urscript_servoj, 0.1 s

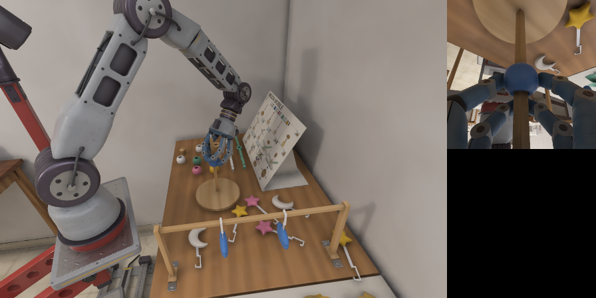R joints -11 36 104 -8 80 82, 686 42 933, -60 -25 -76, 39 -92 -1, 35, tips 18 -26 146, 18 26 146, -18 5 146, -18 -5 146. Torso joints 387. Base. Camera 457 -575 1382, 35 77 -53, 89 -45 -8
servoj([-0.1896, 0.6275, 1.8127, -0.1329, 1.3940, 1.4290])
rq_move(184)
set_thumb([0.018, -0.026, 0.146])
set_index([0.018, 0.026, 0.146])
set_middle([-0.018, 0.005, 0.146])
set_ring([-0.018, -0.005, 0.146])
set_torso([0.387])
set_base([0.000, 0.000, 0.0000])

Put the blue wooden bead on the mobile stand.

servoj([-0.1899, 0.7092, 1.8273, -0.1357, 1.2924, 1.4423])
rq_move(214)
set_thumb([0.018, -0.011, 0.142])
set_index([0.018, 0.002, 0.138])
set_middle([-0.018, -0.013, 0.135])
set_ring([-0.018, 0.013, 0.135])
set_base([0.000, 0.000, -0.0001])
